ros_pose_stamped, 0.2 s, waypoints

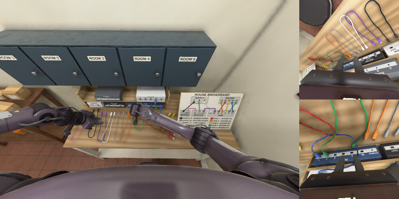R 554 68 108, 57 -6 -82, 10 99 0, 28. L 410 317 184, 32 -33 -89, 72 70 0, 28. Base. Head 0 52. Camera 130 3 768, 61 0 -79, 0 -100 0
right_pose: {position: {x: 0.5544, y: 0.0682, z: 0.1075}, orientation: {x: 0.049, y: 0.953, z: -0.015, w: 0.299}}
right_gripper: {position: 0.0278}
left_pose: {position: {x: 0.4101, y: 0.3172, z: 0.1841}, orientation: {x: 0.378, y: 0.896, z: -0.092, w: 0.217}}
left_gripper: {position: 0.0279}
base: {forward: 0.0000, left: 0.0000, turn_left: 0.000}
head: {pan: -0.001, tilt: 0.907}

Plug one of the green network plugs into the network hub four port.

right_pose: {position: {x: 0.5402, y: 0.0591, z: 0.1298}, orientation: {x: 0.050, y: 0.953, z: -0.016, w: 0.299}}
left_pose: {position: {x: 0.4100, y: 0.3169, z: 0.1844}, orientation: {x: 0.378, y: 0.896, z: -0.091, w: 0.217}}
